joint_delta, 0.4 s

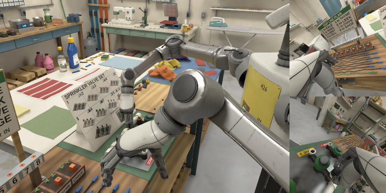R joints 70 69 -90 88 -47 47 105, 594 -239 927, -1 0 -100, 11 99 0, 22, tips 15 30 134, 26 68 136, 6 68 135, -11 47 60. L joints 56 86 -32 133 75 -84 61, 561 334 1178, 0 0 -100, -100 0 0, 104, tips 9 10 133, 25 -112 135, 7 -113 135, -11 -113 131. Torso joints 735. Base. Camera 560 716 1567, -4 -89 -46, -100 4 1

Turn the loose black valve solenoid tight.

R519395517345503793160512t500496500i500507499m500508500r500497505 B500500500
